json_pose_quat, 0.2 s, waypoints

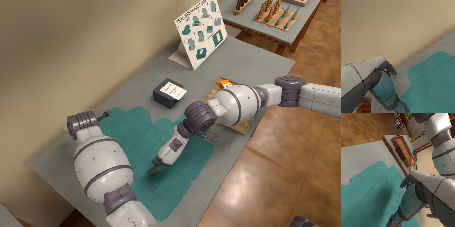R 700 230 93, 44 6 -90, -13 99 0, 80, tips 22 -10 153, 22 126 154, 8 55 93. L 987 390 91, -4 -1 -100, -99 -12 4, 74, tips 22 7 153, 21 -121 155, 8 -54 93. Base. Camera 375 533 942, 42 -45 -79, -73 -68 1
{"right": {"position": [0.700, 0.230, 0.093], "rotation": [0.228, -0.064, 0.971, 0.017], "gripper": 0.080, "thumb": [0.022, -0.010, 0.153], "index": [0.022, 0.126, 0.154], "middle": [0.008, 0.055, 0.093]}, "left": {"position": [0.987, 0.390, 0.091], "rotation": [0.016, 0.749, -0.662, -0.011], "gripper": 0.074, "thumb": [0.022, 0.007, 0.153], "index": [0.021, -0.121, 0.155], "middle": [0.008, -0.054, 0.093]}, "base": [0.000, 0.000, 0.000]}

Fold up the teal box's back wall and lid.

{"right": {"position": [0.700, 0.228, 0.087], "rotation": [0.224, -0.068, 0.972, 0.020], "gripper": 0.077, "thumb": [0.022, -0.010, 0.154], "index": [0.022, 0.124, 0.155], "middle": [0.008, 0.054, 0.093]}, "left": {"position": [0.987, 0.390, 0.083], "rotation": [0.014, 0.749, -0.662, -0.012], "gripper": 0.059, "thumb": [0.022, -0.006, 0.155], "index": [0.022, -0.109, 0.157], "middle": [0.008, -0.054, 0.090]}}
